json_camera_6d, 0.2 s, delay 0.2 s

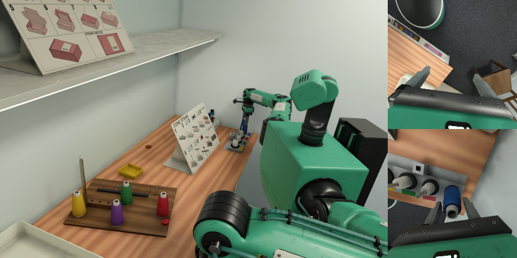R 356 -50 1953, -9 90 43, -7 -44 90, 54. L 25 320 484, -8 90 43, 6 44 -90, 110. Base. Camera 881, 8 -90 -43
{"right": {"position": [0.356, -0.050, 1.953], "rotation": [-0.994, -0.049, -0.097, -0.065, -0.437, 0.897], "gripper": 0.054}, "left": {"position": [0.025, 0.320, 0.484], "rotation": [0.995, 0.044, 0.091, 0.062, 0.438, -0.897], "gripper": 0.110}, "base": [0.000, 0.000, 0.000]}

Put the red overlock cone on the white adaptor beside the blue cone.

{"right": {"position": [0.357, -0.061, 1.947], "rotation": [-0.994, -0.050, -0.096, -0.065, -0.438, 0.897], "gripper": 0.054}, "left": {"position": [0.025, 0.320, 0.485], "rotation": [0.995, 0.043, 0.090, 0.062, 0.439, -0.896], "gripper": 0.110}, "base": [0.000, 0.000, 0.000]}
